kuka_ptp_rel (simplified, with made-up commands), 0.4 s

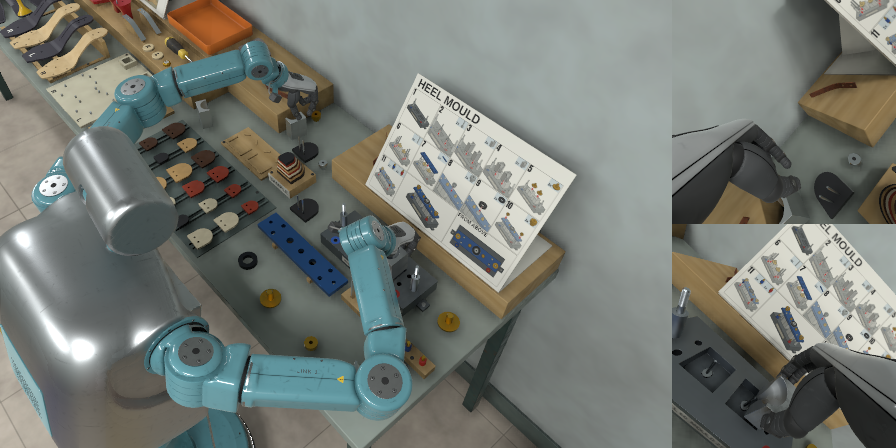R joints 93 49 -72 110 50 -79 60, 612 -215 96, 8 0 -100, 100 0 8, 44, tips 15 15 124, 23 74 126, 6 74 125. L joints 108 35 -83 62 77 -63 19, 736 253 135, 1 -1 -100, -98 17 -1, 6, tips 15 -32 125, 16 -62 125, 6 -43 74. Torso joints 173. Base. Camera 2 -719 1176, 41 48 -78, 75 -66 -1

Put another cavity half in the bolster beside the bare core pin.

R: PTP_REL {A1 0.11, A2 0.03, A3 0.07, A4 0.02, A5 0.11, A6 -0.07, A7 -0.04}
R: GRIP(29.1)
L: PTP_REL {A1 -3.10, A2 -1.47, A3 1.47, A4 -14.56, A5 3.96, A6 3.46, A7 -12.92}
L: GRIP(6.7)
SET_torso({t1 -0.9})
